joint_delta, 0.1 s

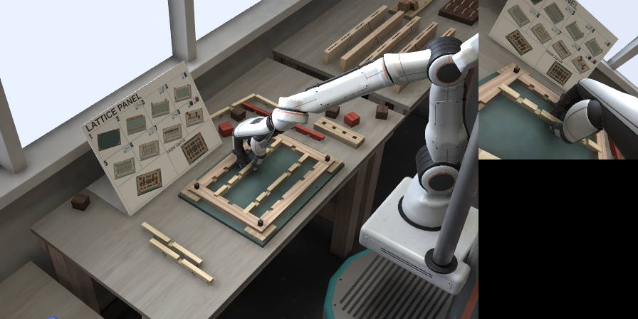R joints -32 2 119 -47 36 52, 552 247 29, 0 1 -100, 100 -1 0, 9, tips 22 51 176, 33 80 179, 8 81 178, -14 61 80, -31 60 72. Torso joints 324. Base. Camera -312 1368 1318, 47 -58 -67, -78 -63 0

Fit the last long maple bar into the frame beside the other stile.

R492495516460486550491t502515496i498492497m500494497r500500500l501500500 B500500500
